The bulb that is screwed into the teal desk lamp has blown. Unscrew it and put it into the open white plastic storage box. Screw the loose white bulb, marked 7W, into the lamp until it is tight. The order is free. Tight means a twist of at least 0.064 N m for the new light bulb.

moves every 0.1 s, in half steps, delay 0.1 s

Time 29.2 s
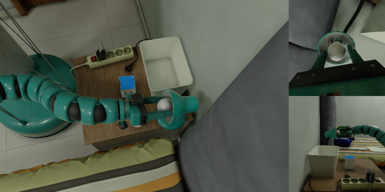C567 R522665311597518516477553582065e416676328

hold
hold
R500498502492500500500
R500498502454492493500
R500498502415484485500
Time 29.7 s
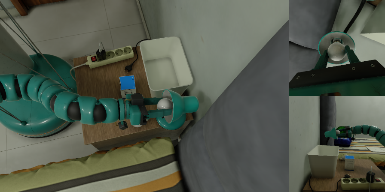C567 R522665311597519515476564573053e417677328

R500500500395480483500
R500498502391478483500e503536464
R500498502391478483500
R500498502391478483497
R500498502392480481500
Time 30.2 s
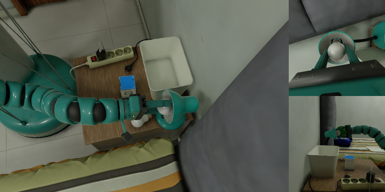C567 R522665311597519515484597480053e418685320

R500498502394480481500
R500498502393478483500
R500498502391478483500
R498498502391480483500
R498498502393480483500
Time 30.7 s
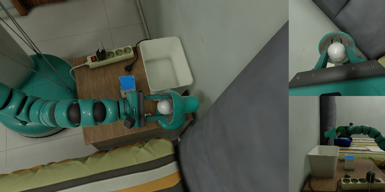C567 R522665311597518516508535407053e416687309

R498498502393478483500
R498498502391478483500
R498498502392480481500
R498498502394478481500
R500498502393478483500
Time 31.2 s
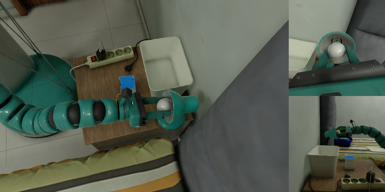C567 R522665311597518516524438425053e413684301

R499498504391480483500
R497498504391480483500
R498498502399480484500
R496498501436488491500
R492498500476496497500
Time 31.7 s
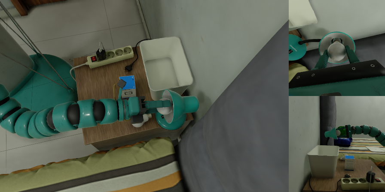C567 R521665311597518516518402503053e411681298

hold
R498496500
hold
hold
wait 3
R498498502
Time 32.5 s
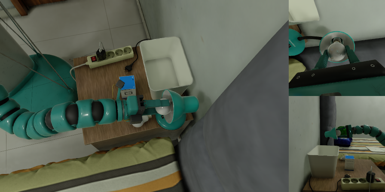C567 R520665311597519516518402505053e410681297

hold
hold
hold
R486494499
R468492496
R445488491
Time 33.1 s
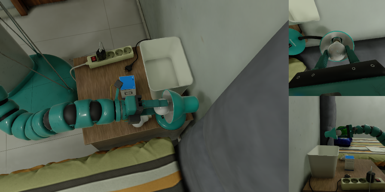C567 R517664310597519515518402505053e407681295

R426486492502500502500
R412490511513504509500
R412498534525512517500
R433512560538524526500
R464526580547532532500
